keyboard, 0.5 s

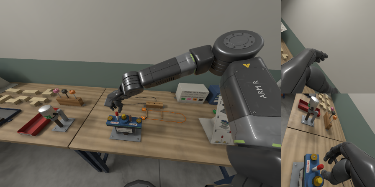R -125 379 334, -2 100 1, -82 -2 58, 23, tips 15 28 124, 24 65 126, 6 66 125, -10 40 62, -22 39 57. L -264 -18 187, 50 8 86, 84 19 -50, 96, tips 15 12 123, 21 -106 124, 4 -106 125, -13 -107 122, -28 -104 102. Base. Head -15 38. Camera 1429, 0 63 78, 100 -1 0

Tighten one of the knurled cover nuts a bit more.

R> d86 f14 s11 k1 e7 l1 z12 thumb 0 -1 0 index 0 1 0 middle 0 1 0 ring 0 1 2 L> d1 s1
